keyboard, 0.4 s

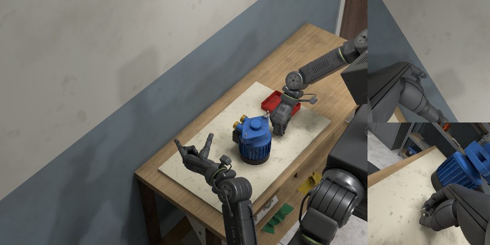R 268 1599 1432, 0 100 0, -66 0 -75, 8, tips 13 29 105, 20 48 105, 5 51 106, -8 36 47, -18 35 43. L -43 1199 1059, -3 -8 100, 99 -16 2, 60, tips 13 11 103, 13 -87 104, 5 -37 62, -9 -34 56, -18 -33 50. Base. Camera 1623, -4 73 68, 100 6 0

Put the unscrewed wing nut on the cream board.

R> r11 z6 thumb 0 -8 1 index 0 5 1 middle 0 7 1
